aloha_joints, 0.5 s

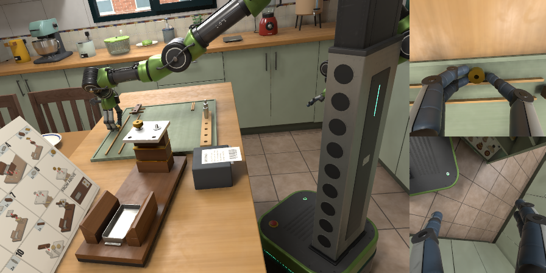R joints 3 -53 126 0 -88 0, 151 -223 755, 42 -2 -91, 91 -4 42, 126, tips 0 -75 146, 12 74 147, -12 74 147. L joints 46 52 34 40 -90 84, 582 643 888, 0 0 -100, 67 -75 0, 31, tips 0 25 146, 12 -24 147, -12 -23 146. Torso joints 637. Base. Camera -565 978 1386, 73 -50 -47, -61 -78 -11
[0.807, 0.902, 0.593, 0.694, -1.562, 1.463, 0.25, 0.000, 0.025, 0.146, 0.012, -0.024, 0.147, -0.012, -0.023, 0.146, 0.050, -0.921, 2.199, 0.000, -1.543, -0.001, 1.00, 0.000, -0.075, 0.146, 0.012, 0.074, 0.147, -0.012, 0.074, 0.147, 0.637, 0.000, 0.000, 0.000]

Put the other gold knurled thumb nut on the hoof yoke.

[0.807, 0.903, 0.589, 0.694, -1.559, 1.460, 0.07, 0.000, 0.020, 0.146, 0.012, -0.015, 0.147, -0.012, -0.015, 0.147, 0.048, -0.921, 2.199, 0.000, -1.543, 0.001, 1.00, 0.000, -0.075, 0.146, 0.012, 0.074, 0.147, -0.012, 0.074, 0.147, 0.637, 0.000, 0.000, 0.000]
